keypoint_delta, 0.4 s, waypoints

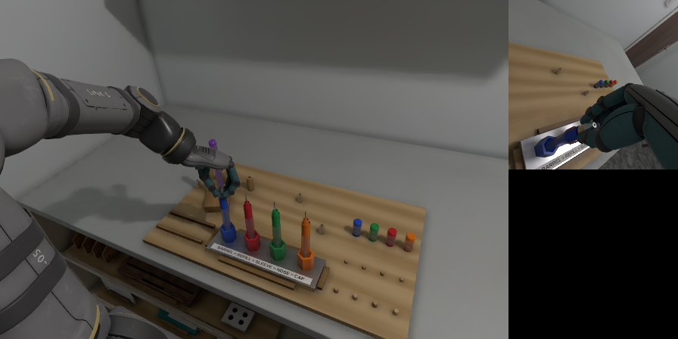R -100 395 476, 0 100 0, 100 0 9, 5, tips 12 31 105, 21 49 105, 5 48 105. Base. Camera 1354, -5 59 81, 100 9 0

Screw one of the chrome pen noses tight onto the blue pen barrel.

R498501500509500514492500487t502512496i499494498m500495498 B500500500
